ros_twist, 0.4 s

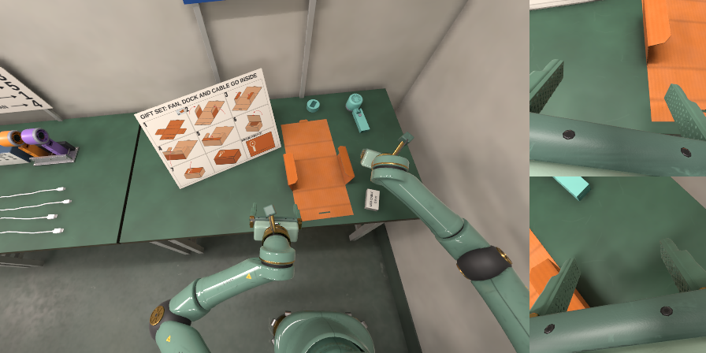R 692 -123 122, 61 -28 -74, -40 -92 1, 87. L 522 214 126, 78 3 -62, -2 -100 -7, 110. Base. Camera 308 203 804, 43 6 -90, 1 -100 -6

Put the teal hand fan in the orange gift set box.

right_twist: {linear: {x: 0.000, y: 0.000, z: 0.000}, angular: {x: 0.00, y: 0.00, z: 0.00}}
right_gripper: {position: 0.087}
left_twist: {linear: {x: 0.000, y: 0.000, z: 0.000}, angular: {x: 0.00, y: 0.00, z: 0.00}}
left_gripper: {position: 0.110}
cmd_vel: {linear: {x: 0.076, y: -0.012}, angular: {z: 0.022}}
